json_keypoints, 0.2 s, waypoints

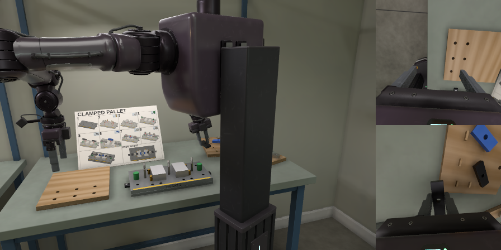R 403 -288 84, -10 -20 -97, -30 -93 22, 28. L 346 410 194, 0 0 -100, 91 -40 0, 102. Base. Camera -537 547 525, 76 -59 -27, -62 -79 -2
{"right": {"points": [414.2, -264.0, 201.2, 409.9, -266.0, 78.9, 395.3, -310.3, 89.5]}, "left": {"points": [346.7, 409.9, 314.3, 402.1, 385.5, 194.1, 290.8, 434.8, 194.4]}, "base": [0.0, 0.0, 0.000]}

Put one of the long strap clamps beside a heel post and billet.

{"right": {"points": [402.2, -181.2, 216.1, 392.7, -190.4, 96.4, 392.5, -210.6, 99.7]}, "left": {"points": [346.8, 409.6, 314.2, 402.2, 385.3, 194.1, 291.0, 434.6, 194.4]}, "base": [-0.4, -0.1, 0.000]}
